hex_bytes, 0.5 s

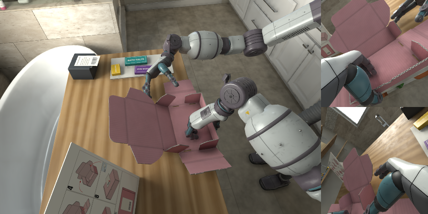R -8 661 585, 27 18 -95, -93 32 -20, 114, tips 21 -9 153, 30 125 155, 6 125 155. L 163 690 390, 25 97 4, 96 -25 15, 58, tips 21 -18 153, 30 -96 155, 6 -99 155. Base. Camera 723, -2 81 59, 100 2 0

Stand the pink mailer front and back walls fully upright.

81781088A7F384D81A0B08008008008008008008008008008008008008008008006E37FF80580D8017EF7F38007FD7F2800800800
